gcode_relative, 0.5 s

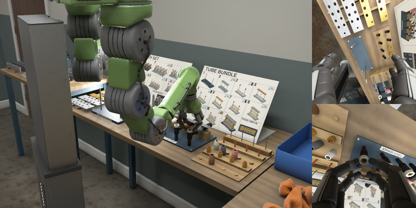R 468 39 949, 22 18 -96, -64 77 0, 21, tips 18 -18 146, 18 18 146, -18 14 145, -18 -14 145. L 301 589 1068, 0 0 -100, 100 -9 0, 126, tips 18 74 147, 18 -74 147, -18 -74 147, -18 74 147. Base. Camera -263 -995 1529, 44 82 -35, 88 -48 0

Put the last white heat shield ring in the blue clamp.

T1 G91 G1 X0.0 Y0.0 Z0.0 A0.0 B0.0 C0.0 S21.2
T1 M100 (thumb) 0.0 -3.8 0.8
T1 M100 (index) 0.0 6.0 1.8
T1 M100 (middle) 0.0 1.3 0.1
T1 M100 (ring) 0.0 -1.3 0.1
